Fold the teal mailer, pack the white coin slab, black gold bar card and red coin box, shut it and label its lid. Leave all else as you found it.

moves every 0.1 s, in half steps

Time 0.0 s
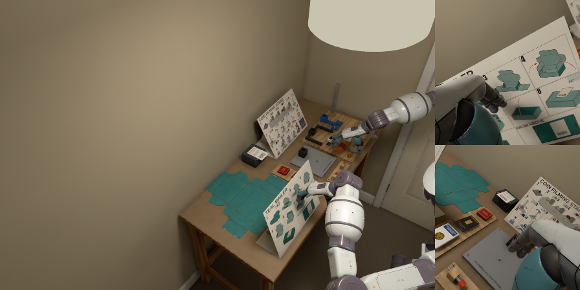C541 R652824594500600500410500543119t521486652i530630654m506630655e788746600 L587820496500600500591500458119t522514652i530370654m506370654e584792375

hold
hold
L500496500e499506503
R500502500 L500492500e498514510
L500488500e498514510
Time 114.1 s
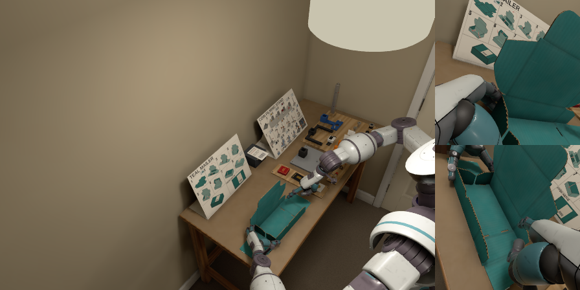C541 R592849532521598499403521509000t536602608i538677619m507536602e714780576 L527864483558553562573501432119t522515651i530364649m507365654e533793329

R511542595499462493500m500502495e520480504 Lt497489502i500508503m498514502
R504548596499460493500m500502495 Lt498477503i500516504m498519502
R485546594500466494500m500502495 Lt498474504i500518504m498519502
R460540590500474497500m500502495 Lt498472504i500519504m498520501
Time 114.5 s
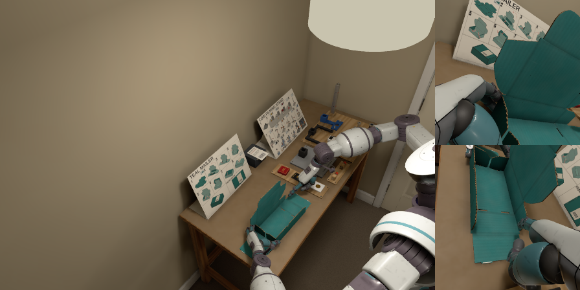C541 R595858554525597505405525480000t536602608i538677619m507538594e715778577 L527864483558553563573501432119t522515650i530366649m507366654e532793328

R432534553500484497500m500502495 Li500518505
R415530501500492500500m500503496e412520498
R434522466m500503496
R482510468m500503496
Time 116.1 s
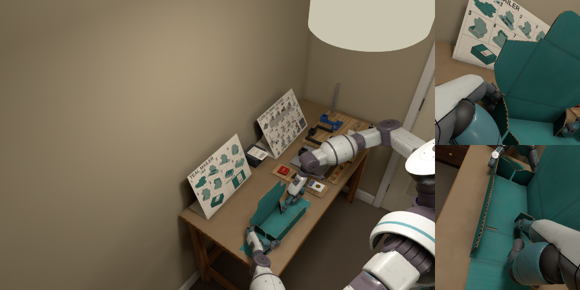C541 R579864541524596511413526458000t536602608i542675622m507550580e693784576 L527864483558553562573501432119t522516650i530367650m507367654e533794329

R459500505500494500500i492505493
R468500510500494500500i489505493
R493500504499498501500i490503495
R530500497500506500500i495500500 Lt497475504i500518505m498517502
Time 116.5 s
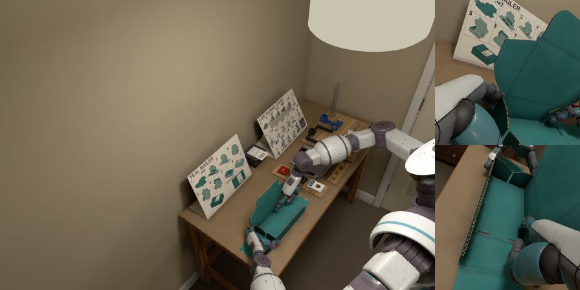C541 R571864541523596513415526454000t536602608i533680615m507550580e687784575 L527864483557553563573501432119t523515651i530366649m507366654e533793328

R558502499500512500500i501496506 Lt496483503i500514504m498514502
R568502509500514500500i510495507 Lt496487502i500510503m498512501
R567498517i512494508e570484506 Lt497490502i500507502m498511501
R564490520500500500500i506498502e566478508 Lt497492501i500505502m499510501
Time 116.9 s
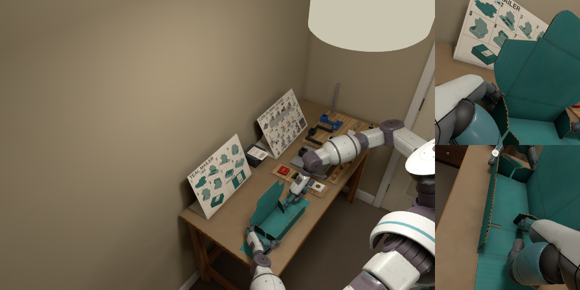C541 R584864542524597511412526461000t536602608i539676621m507550580e700783576 L527864483557553563573501432119t523515651i530365649m507365653e533793328

R550486514i500501499e551480505 Lt497493501i500505501
R527494506i497502498 Lt497490502i500506502m499512502
Ri498502498 Lt497480504i500514504m498517502
Lt498471504i500519505m499520502
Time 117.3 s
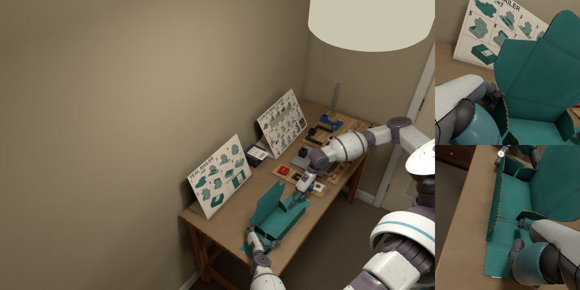C541 R591862544523597511412526460000t536602608i539677620m507550580e707781577 L527864483557553563573501432119t522516650i530365649m507366653e533793328

Li500519505
R504500502 Lt498470504
R525494507500496500500
R549488512500494500500
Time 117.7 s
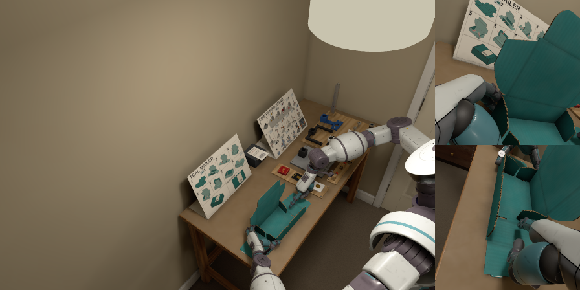C541 R592862544524597511413526459000t536602608i538677619m507550580e708780577 L527864483558553563573501432119t522515651i530367650m507367654e533793328

R563492516500492500500
R565500522500492500500
R564506523499490499500
R563506519499490499500 Lt497479503i500516504m498515501
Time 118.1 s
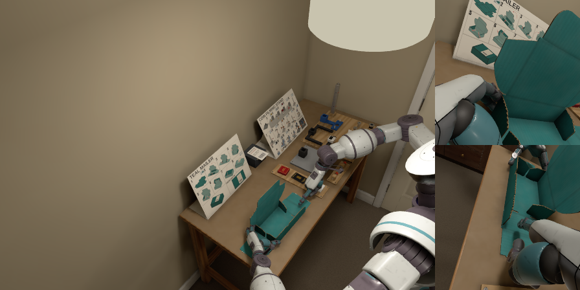C541 R605861548522597513415526454000t536602608i538677619m507550580e721777576 L527864483558553562573501432119t522515651i530366649m507366653e533793328

R564508490499490499500e553484493 Lt497486502i500512503m498513501
R561510461499490499500e544488492 Lt497489502i500509503m498511502
R538510441 Lt497491501i500507502m499511501
R509510438 Li500506502
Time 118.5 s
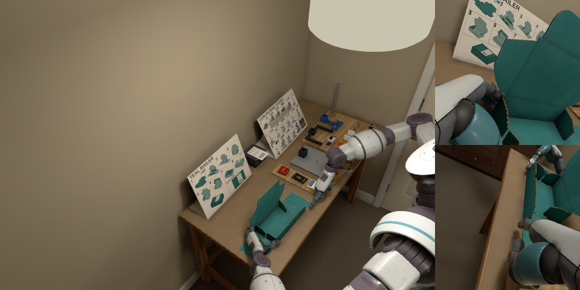C541 R616863543522597514418526448000t536602608i538677619m507550580e730775575 L527864483558553562573501432119t522515651i530365649m507365653e533793329

R466510442 Lt498493501i500506502m499510501
R439508453 Lt497490502i500509503m499514502
R443504482500500500500 Lt497479503i500516504m499517502
R464502514 Lt498471504i500520505m499519502
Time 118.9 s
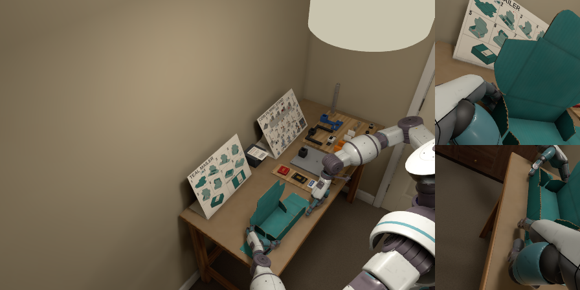C541 R607865534522596514419526448000t536602608i538677619m507550580e720780575 L527864483558553562573501432119t522516650i531366649m507366653e533793329

R477500534500502500500
R471500534e480494505 Lm498519502
R460500528500504500500i499500500 Li499519505
R454500518501506501500i498500500
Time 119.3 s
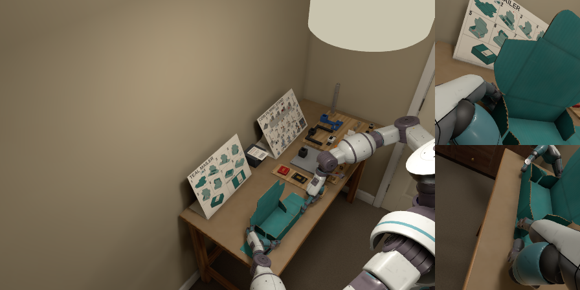C541 R602864540523596513418526449000t536602608i540677620m507550580e715780576 L527864483557553563573501432119t523515651i530366649m507366653e533793329

R450502502i495501498
R451500490501506501500i494502496
R453500478i494503495 Lt496475504i500519505m499516502
R459500470500506500500i497504495 Lt496483502i500515504m499514501
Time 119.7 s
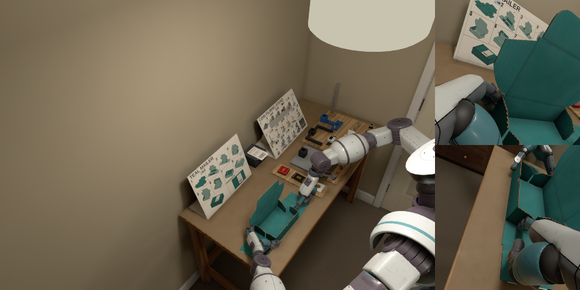C541 R593865539523596513416526452000t536602608i534674622m507550580e707782576 L527864483557553563573501432119t523515651i530365649m506366653e533793328

R467500457i501506494 Lt496487502i501511503m499512501
R474500448500504500500i507506494e465510500 Lt497489502i501509503m500511502
R484502444500504500500i513510489e470508500 Lt498492502i501508503m500511502
R494500454i514506492 Li500507503m499512502
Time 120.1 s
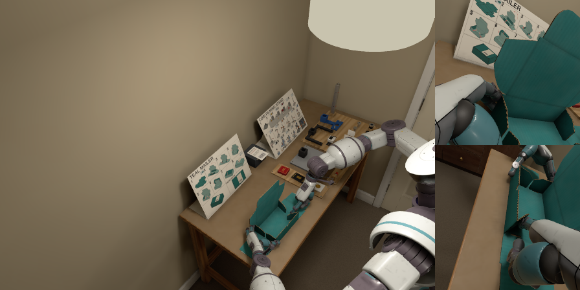C541 R588865530523596512415526455000t536602608i538678618m507550580e700784576 L527864483558553562573500432119t522516651i530365649m507365653e532793328

R505498466500502500500i512503496 Lt498488502i500509503m499513502
R508500476500502500500i505500501 Lt499475505i499515504m499516502
R507502505500506500500i495495508 Lt499469505i499518504m499517501
R507502531500512500500i487495507 Lt500469505
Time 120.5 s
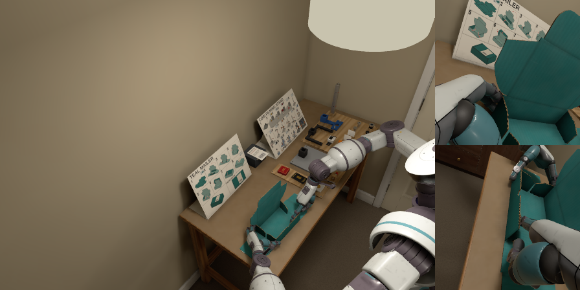C541 R588864525523597512414526457000t536602608i547681615m507550580e700785575 L527864483558553562573501431119t521517650i530368650m507368654e532793329

R519502545500518500500i487496505 Li499517504m499517501
R533498543500522500500i488499501
R539484537500520500500i499500500
R534466534500518500500i504501499
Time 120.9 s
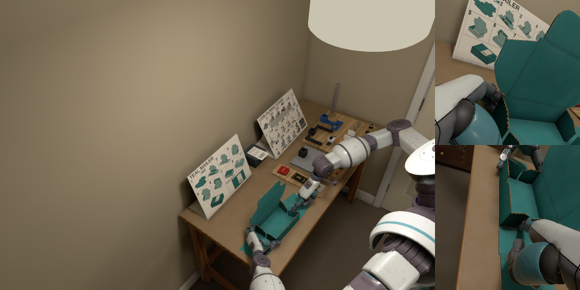C541 R594863533525597508408526469000t536602608i531676621m507550580e709784576 L527864483558553562573501431119t522516651i530367650m507367653e533793328

R529456535500516500500i506501499
R528454534500518500500e544466504 Lt498477504i500515504m499514502
R530454527500526500500e542468502 Lt498483503i500512503m499512501
R529458517500532500500 Lt497486502i500509502m499511501
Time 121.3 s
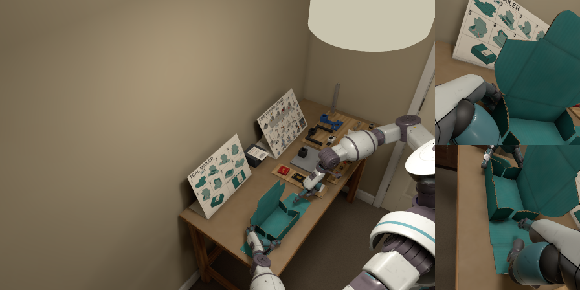C541 R599855539525597505405526480000t536602608i537677620m507550580e718777576 L527864483558553562573501431119t522516651i530366650m507366653e533793328

R519476507500524500500 Lt498488502i500507502m499510501
R507490502 Lt498490501i499507502
R499500501500502497500 Li500507503
Lt497492501i500506502
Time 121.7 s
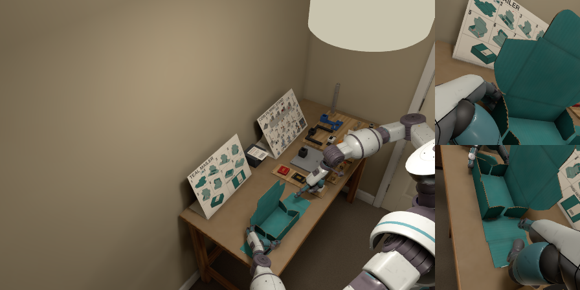C541 R603851540526597502404526493000t536602608i537677620m507550580e722776576 L528864483558553562573501432119t523514651i530364649m507365653e532793329

R497500500 Lt497484503i500513504m499515502
Lt498472504i499521505m499519502
Li499521505m499519502
Rt500498502i499498502 Lt498471504
Rt497484520i495488512m500501502
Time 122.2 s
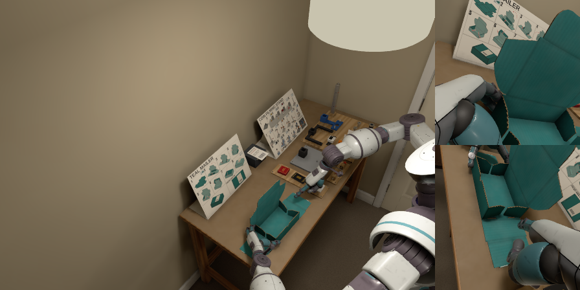C541 R603851540526596502404526493000t536602608i537677620m507550580e721776576 L527864483558553562573501432119t522515650i530366649m507366653e532793329

Rt490443545i490474523m501502506
Rt487407544i488463527m501503509
Rt489404524i490464521m501501507
Rt494438504m500502506
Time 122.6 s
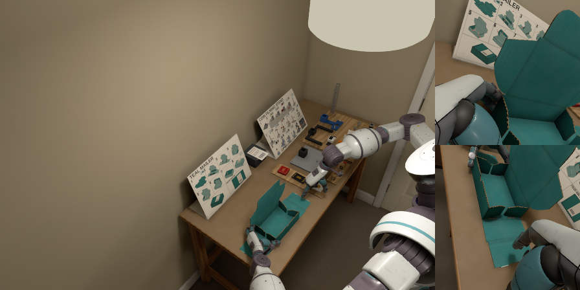C541 R603851540526596502404526493065t523507656i523634651m508552589e721776576 L527864483558553562573501431119t523515651i530366649m507366653e532793329

Rt497467495m500502504 Lt497472504i500521505
Ri499499500
hold
Rt500497499 Lt497476504i499519505m499515502
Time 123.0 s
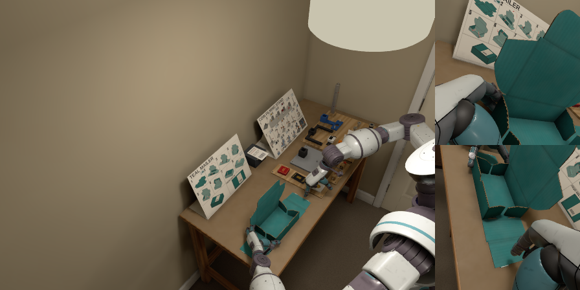C541 R603851540526596502404526493082t521488652i522626654m508554592e721776576 L527864483558553562573501432119t522515651i531366649m507366653e532793329

Lt497481503i499515504m499513502
Lt497484503i499512504m499512502
Lt497487502i500509503m499511501
Lt497489502i500508502m499510501
Lt497490502i500507502
Lt497486503i499510503m499513502
Lt498474504i499518505m499517502
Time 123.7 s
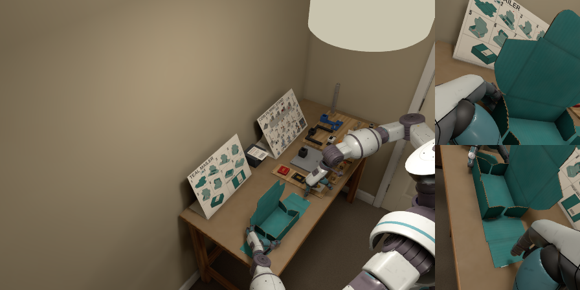C541 R603851540526596502404526493083t521486652i522625654m508554592e721776576 L527864483558553562573501432119t522516650i530366649m507366653e532793329

Lt498470504i499520505m499518502
hold
hold
hold
Li499520505
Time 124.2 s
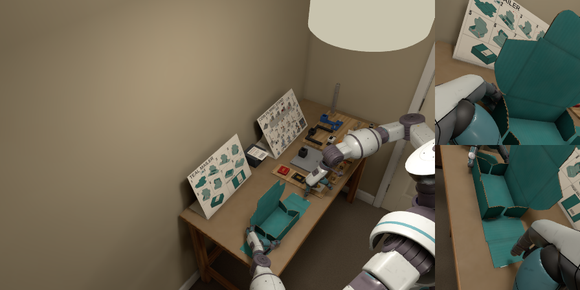C541 R603851540526596502404526493083t521486652i522625654m508554592e721776576 L527864483558553562573501432119t522515651i530366650m507366653e532793328

hold
Lt497474504i500519505m499516502
Lt497480503i500517504m499514501
Lt497485502i500512503m499512501
Lt497488502i499509503m499511501
Lt497490502i499508503m499510502
Lt497491502i499507503m499511502
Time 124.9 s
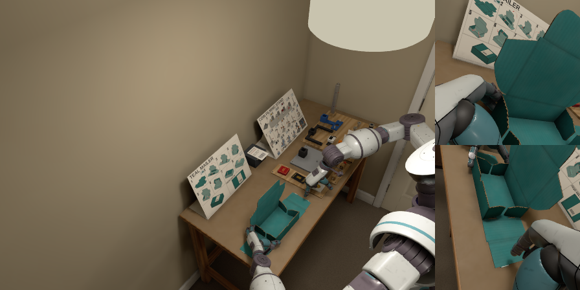C541 R603851540526597502404526493083t521486652i522625654m508554592e721776576 L527864483558553562573501432119t522515651i530365649m507365653e532793329

Lt498492502i500507502m499512502
Lt498487503i500509503m499512502
R497502503496506504500t500508501i500496500 L499504496t498473505i500516504m499516502
R494504508485516511500t500512501i500493500 L495504491t499468505i499518504m499517501
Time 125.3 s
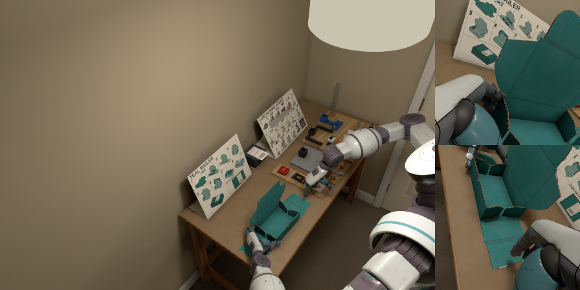C541 R602851541525597499403524495077t522490653i522621655m508554592e722776576 L527864483558553562573501432119t522517650i531367650m507368654e533793328

R491506514478524514500t500514501i500491500 L489504485i499518504m499517501
R489506515475528517500t500512500i500492499 L488504484
R488506514475530517500t500511500i500492499 L487504485
R488508514474530519500t500511500i500491500 L485504484i499518504
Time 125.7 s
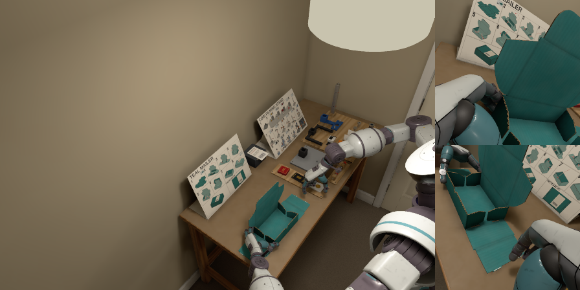C541 R599852542512597479402514511056t522506653i522610655m508554592e729778574 L525864480558553562573501432119t522516651i530367650m507367653e534794326

R488508514474528519500t500511500i500490500 L488504487
R488508514475528517500t500512500i500489500 Lt498473504i500517504m499515501
R488510511475530517500t500511500i500489500 Lt497480503i500514503m499513501
R489510512476530519500t500501500i500498500e532506487 Lt497484502i500511503m499512501
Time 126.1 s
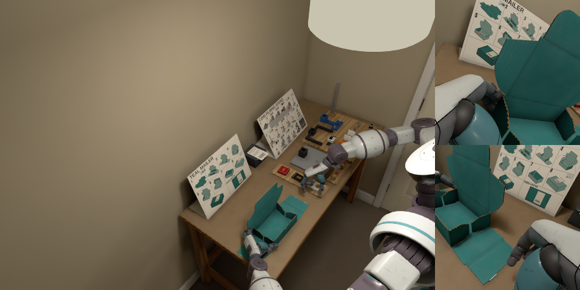C541 R596853544494592462404506529036t522519653i522597655m508554592e735780572 L524864479558553562573500431119t522516651i530366649m507366653e535794325

R489510512475528520500t501511499i501488499m500500498 L497504500502500496500t497487502i500509503m499511501
R488508511475528520500t500499500i500498500m500500501 L494502497506500492500t497488502i499509503m499513502
R488510511475530517500t499503500i499497500 L495502494512500486500t498490502i500509503m499512502
R490510509475530517500t500506500i500494500m500500501 L496500493518498484500t498491502i499508503m499511502
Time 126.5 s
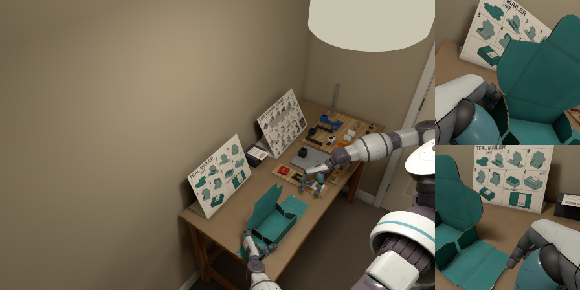C541 R593854546477584451410501544032t522521653i522593655m508554593e741782569 L523864479560548564573500431119t521515651i530365649m506365653e539799324

R490510509475528517500t501517497i502482497m500500496 L496498493519498483500t499491502i500506502m500512502
R491512508475528517500t500500501i500501500m500501500 L495498494518500484500t500481504i499512503m500514502e552570498
R490524507481524515500t499494501 L493498495513500488500t501469505i499518504m501517502e540552502
R492550500 Lt501468505e525530501
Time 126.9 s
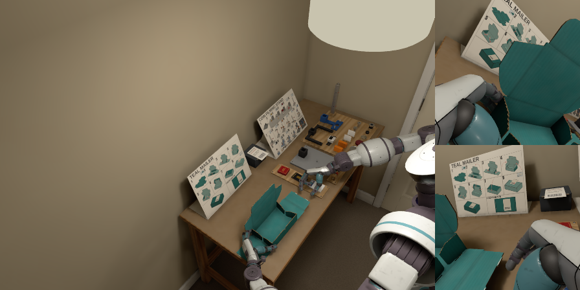C541 R590858547458571444421500561028t521525653i522591654m508555592e745787566 L522863477564533569573500432119t521517650i530368650m506368653e548812324

R492562494497504503500t500496500m500500501 Lm501517502
R493556493 Li499518504
R496538496
R497516497
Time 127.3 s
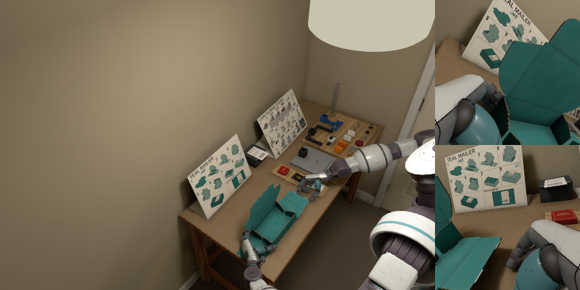C541 R589867546457571444421500561031t521523653i522593655m508555593e742793564 L522863478564533569573500432119t522516651i530367650m506367653e549813324

hold
Lt499477504i499515504m501514502
Lt499483503i500512503m501512501
Lt498486503i500510503m501511502
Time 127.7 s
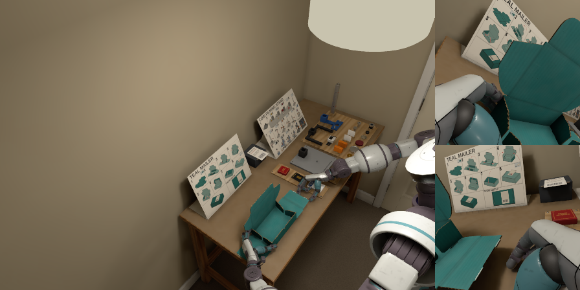C541 R589867546457571444421500561031t521523653i522593655m508555593e742794564 L522863478564533569573500432119t522516651i530366650m506366653e549813324

Lt499488502i500508502m500510501
L503500500t499489502i499507502m500512502
Lt499490502i499506502
Lt499481504i499513504m501515502
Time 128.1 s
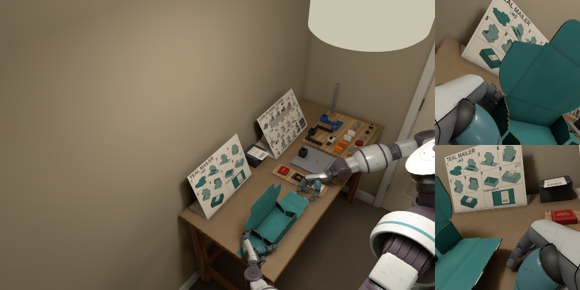C541 R589867546457571444421500561031t521523653i522593655m508555593e742794564 L522863478564533569573500432119t521516650i530366650m506366653e549813324

Lt499470505i499519505m501518502
Li499519505m501518502
Lt500468505i499518504
R497500497
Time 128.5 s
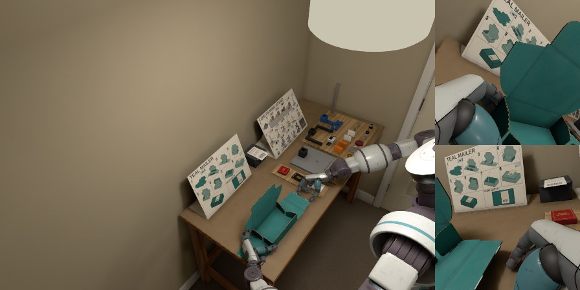C541 R589867546457571444421500561031t521523653i522593655m508555593e742794564 L522863478564533569573500432119t520517650i530368651m506368653e549813324

R485502484
R470502467
R461500457
R461496460 Lt500477504i499515504m501514502
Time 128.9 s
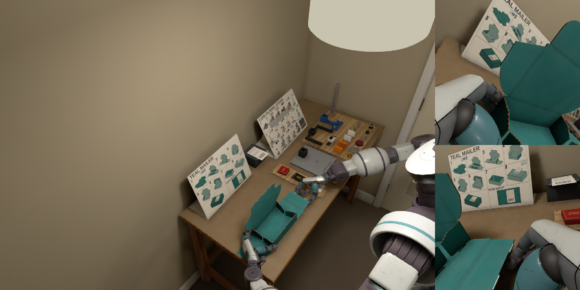C541 R583867540457571444421500561031t521523653i522593655m508555593e739800562 L522863478564533569573500432119t521516651i530367650m506367653e549813323

R474496475506492500500 L501502501494500503500t500483503i499511502m501512501
R491492490513482502500 L506502503488500508500t500486503i499509502m501510501
R496474498517472504500e474440540 L505500506485500513500t500488502i499507501m501510501
R496460496518468502500i500499500e471428545 L507502507484500515500t500489502i499506502m501512502
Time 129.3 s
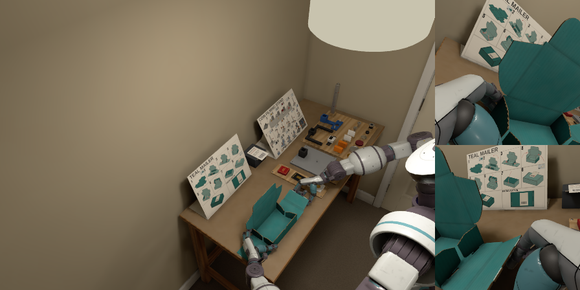C541 R581865537462574445415496553031t521523653i521594655m508555593e734797565 L523864478563540567573500432119t521516651i530366649m506366653e545807323

R490450495520468501500 L505502509482500516500t500490502
R489452491518466500500 L505504506484500515500t500487503i499510503m500513502
R485454487520466501500 L503504503490500509500t500475504i499518505m500517502
R482456484520466501500 Lt500470505i499520505m499518502
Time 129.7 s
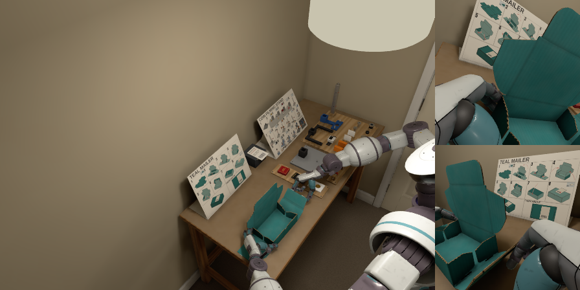C541 R579855536474582449405488529031t521523653i522593655m508554593e728786572 L524864479558552562573501431119t522516650i530367650m508367653e536796325

R478458479520466501500 Lt499469505
R473458479520466501500
R470462476520464501500
R469466474520464501500e444484513 Li500519504
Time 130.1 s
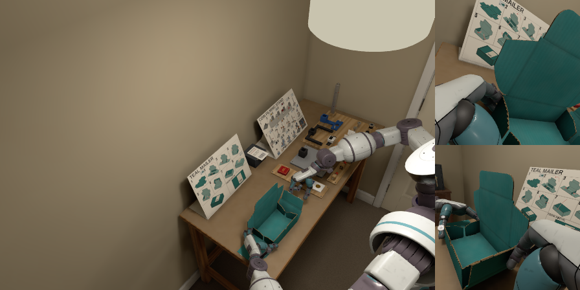C541 R575848532485589456401485503031t521523653i522593655m508554593e720782575 L524864479558552562573501431119t522516650i530367650m507367653e536796325

R466470471521466502500 L500504497497498500500
R463474471523466501500
R465482467521466500500 Lt499477504i500515504m499513501
R461482465520466501500 Lt499482503i500512503m499512501
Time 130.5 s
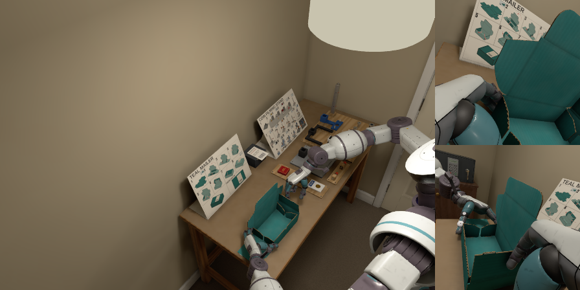C541 R569844527492594466403485481031t521523653i522593655m508554593e707780577 L524864479558553562573500432119t522516651i530367650m507367653e536795325

R459488464521466502500 Lt499485503i500509503m499511501
R459496464521466502500i500501500e422492500 Lt498487502i500508502m499510501
R463506468520466501500 Lt498489502i500507502
R469512474520466501500i500503501 Lt498490502i500506502
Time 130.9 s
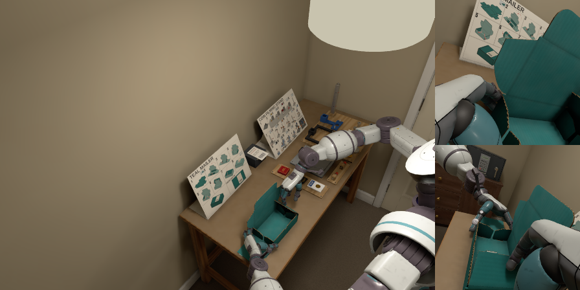C541 R562843521498598478410488457029t521523653i522590654m508554593e693779577 L524864479558553562573500432119t522515651i530365649m507365653e536795325

R474518480520466501500i499505501 L499504501t498492502
R477522483523466501500 Lt499482503i500513504m499515502
R479526486523466501500i499505500 Lt499470505i499520505m499518502
R484530488520466501500 Lt499469505m499518502
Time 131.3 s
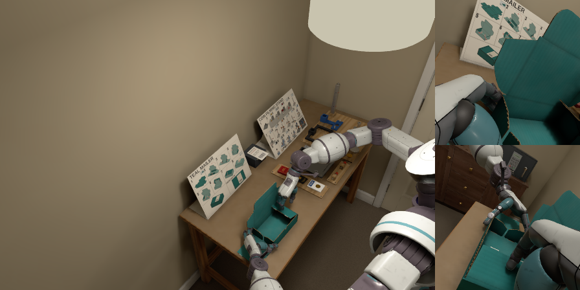C541 R557847518500600494425496433030t521523653i522592655m508554593e681780575 L524864479558553562573500432119t522516650i530367650m507367653e536795325

R490532495514476501500i499505500 Lt499469505
R497534500508486500500e483504496
R500536503 Li500519505
R501536501
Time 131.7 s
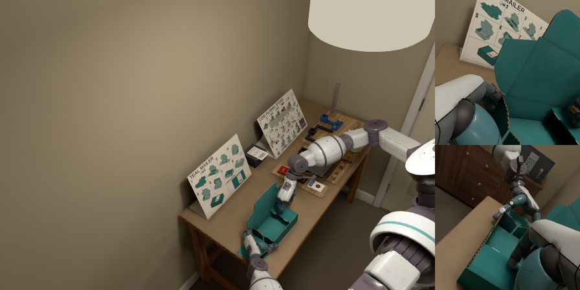C541 R556852517500600499432499427031t521523653i521594655m508554593e676781574 L524864479558553562573500432119t522516650i530367650m507367653e536795325

R503538503501500499500
R505534506 Lt499473504i500518504m499515501
R505522506i500500501 Lt499480504i500514504m499513502
R504512504i500499500 Lt499484503i500511503m498511501
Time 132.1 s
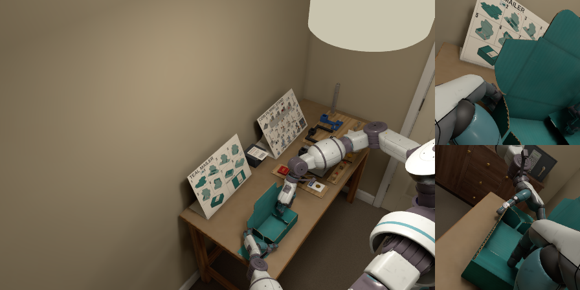C541 R556858518500600500433500426032t521523653i521596655m508554593e677784573 L524864479558553562573500432119t522517650i530366650m507366653e536795325

Ri500498500 Lt499487502i500508502m498510501
Ri500497500 Lt499488502i500507502
R500504503 Lt499486503i500510503m499513502
Ri500497500 Lt499475504i500518505m499518502
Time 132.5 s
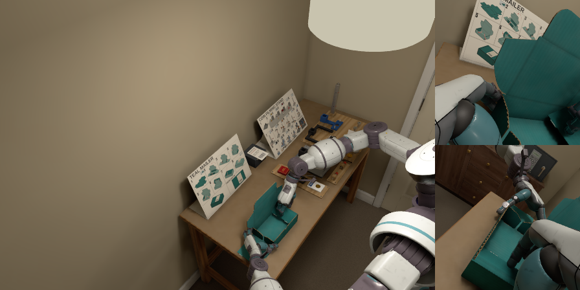C541 R556858518500600500432500426032t521522653i521595655m508554593e677784573 L524864479558553562573500432119t522516650i530365649m507365653e536795325

Ri500497500 Lt499470504i500521505m499519502
R497504500t500503500i500498500 Lt499485503i500510503m499509501
R492504494t500505500 Lt500499500i500499499m500499499
R492508494 Lt500501500i500498499m500498499
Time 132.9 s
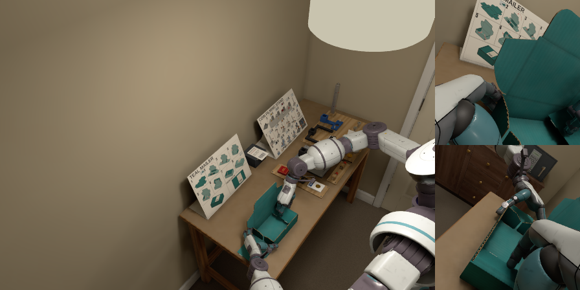C541 R555858517500600500432500426028t522526653i521594655m508554593e676784573 L524864479558553562573500432119t522517650i530364649m507365652e536795325

R497512497t500504500 Li500498499
R503514503500500500500t500503500 Lt500501499m500499499
R504512504t500503500 Li500499499m500499499
R504510504t500504500 L500502500500500500500t500499499i500499498m500498498
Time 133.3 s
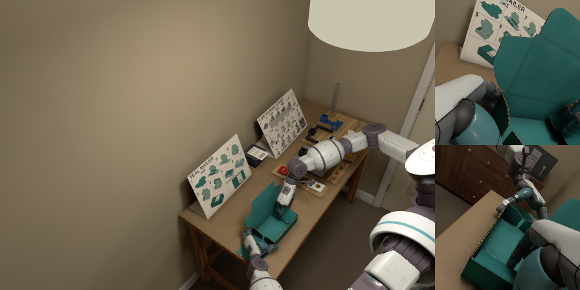C541 R556860517500600500433500426024t522529653i521594655m508554593e676785573 L524865479558553562573500432119t522520648i530361647m507362651e535795325

R503510503 Lm500498499
R501510501t499504500
R501510501t499503500
Rt500503500 Lt499500500i499495498m498501500
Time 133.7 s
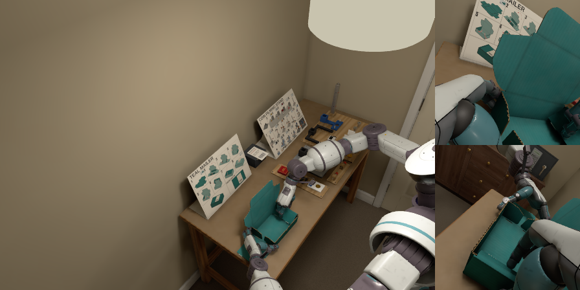C541 R556862518500600500432500426020t521533653i521594655m508554593e676786572 L524865479558553562573500432119t522521647i530359645m507361650e536795325

R503506503t500503500 Lt499496501i499497499m498503500
Rt500503500 Lt499492503i500501501m499504501
R503504503t500503500 Lt500490503i500504502m500505501
Rt500503500 Lt500489503i500505502m500506501
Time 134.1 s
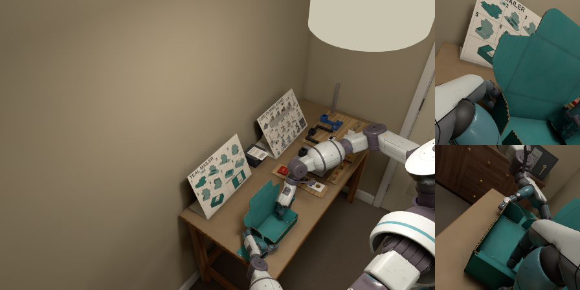C541 R556862518500600500432500426017t521537653i521594655m508554593e676786572 L524865479558553562573500432119t522518648i530357645m506362650e536795325

R503502503t500503500 Lt500490503
Rt500503500 Li500504501m500506501
Rt500503500 Lt499490503i500505502m500506502
R500502503t500499500i500498500
